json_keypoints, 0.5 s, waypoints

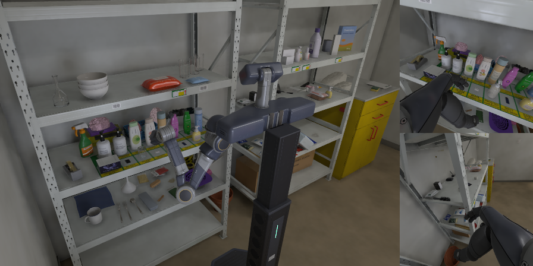R 447 -409 162, 70 7 -71, 4 -100 -5, 76, tips 15 1 124, 24 92 125, 6 92 125, -10 41 66, -22 39 59. L 401 345 208, 40 -58 -71, -82 -57 0, 72, tips 15 -3 124, 24 -90 125, 6 -90 126, -10 -40 66, -22 -39 59. Base. Camera -810 890 942, 74 -48 -47, -54 -84 0
{"right": {"points": [363.2, -417.6, 247.0, 445.0, -361.7, 164.1, 449.3, -457.3, 159.2], "thumb": [14.9, 1.4, 124.1], "index": [23.8, 92.2, 125.5], "middle": [6.2, 92.3, 125.2], "ring": [-10.1, 40.6, 66.2], "little": [-21.6, 39.2, 59.1]}, "left": {"points": [352.9, 415.4, 292.9, 362.6, 319.1, 208.2, 438.7, 371.4, 207.8], "thumb": [15.3, -3.1, 124.1], "index": [24.1, -90.3, 125.4], "middle": [6.0, -90.5, 125.7], "ring": [-9.7, -40.4, 65.7], "little": [-21.7, -39.3, 59.4]}, "base": [0.0, 0.0, 0.000]}

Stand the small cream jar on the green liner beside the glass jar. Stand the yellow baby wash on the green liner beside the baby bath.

{"right": {"points": [363.2, -417.8, 246.9, 445.0, -361.8, 164.1, 449.3, -457.3, 159.1], "thumb": [14.6, 0.8, 124.0], "ring": [-10.2, 40.6, 65.8], "little": [-21.3, 39.2, 58.8]}, "left": {"points": [352.8, 415.2, 292.9, 362.5, 319.0, 208.2, 438.8, 371.4, 207.9], "thumb": [15.4, -2.3, 124.3], "middle": [5.9, -90.4, 125.6], "ring": [-9.7, -40.4, 65.3], "little": [-21.5, -39.3, 59.4]}, "base": [-0.1, -129.2, -0.001]}
